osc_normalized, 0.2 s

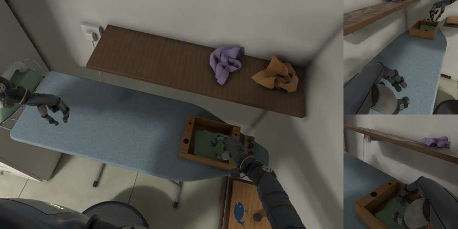R 460 -401 995, 9 52 -85, 92 27 27, 17, tips 15 31 125, 23 63 125, 6 63 125, -10 41 66, -22 39 59. L 424 202 1009, -35 -36 -86, -71 70 0, 17, tips 15 -31 124, 24 -63 126, 6 -63 125, -10 -40 66, -21 -39 60. Base. Camera 120 -253 1833, 47 5 -88, 22 -97 7

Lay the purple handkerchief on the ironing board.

[0.004, -0.001, 0.021, -0.008, -0.010, -0.002, 0.65, 0.000, 0.000, 0.000, 0.000, 0.000, 0.000, 0.000, 0.000, 0.000, 0.000, 0.000, 0.000, 0.000, 0.000, 0.000, 0.000, 0.000, 0.000, 0.000, 0.000, 0.000, 0.64, 0.000, 0.000, 0.000, 0.000, 0.000, 0.000, 0.000, 0.000, 0.000, 0.000, 0.000, 0.000, 0.000, 0.000, 0.000, 0.000, 0.000, 0.000]
